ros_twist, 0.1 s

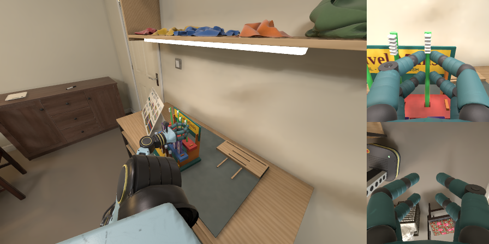R 364 -527 361, 1 -2 -100, 28 -96 2, 24, tips 19 -20 131, 19 20 131, -19 20 131, -19 -20 131. L 289 619 263, 97 24 4, 24 -97 0, 3, tips 19 9 130, 19 -10 131, -19 -10 130, -19 9 130. Base. Head 70 34. Camera 81 83 693, 28 78 -56, 94 -34 0

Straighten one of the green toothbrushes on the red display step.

right_twist: {linear: {x: 0.000, y: 0.000, z: 0.000}, angular: {x: 0.00, y: 0.00, z: 0.00}}
right_gripper: {position: 0.024}
right_thumb: {thumb_x: 0.000, thumb_y: 0.000, thumb_z: 0.000}
right_index: {index_x: 0.000, index_y: 0.000, index_z: 0.000}
right_middle: {middle_x: 0.000, middle_y: 0.000, middle_z: 0.000}
right_ring: {ring_x: 0.000, ring_y: 0.000, ring_z: 0.000}
left_twist: {linear: {x: 0.006, y: 0.006, z: 0.001}, angular: {x: -0.02, y: 0.14, z: 0.08}}
left_gripper: {position: 0.000}
left_thumb: {thumb_x: 0.000, thumb_y: 0.000, thumb_z: 0.000}
left_index: {index_x: 0.000, index_y: 0.000, index_z: 0.000}
left_middle: {middle_x: 0.000, middle_y: 0.000, middle_z: 0.000}
left_ring: {ring_x: 0.000, ring_y: 0.000, ring_z: 0.000}
cmd_vel: {linear: {x: 0.000, y: 0.000}, angular: {z: 0.00}}
head: {pan: 0.00, tilt: 0.00}
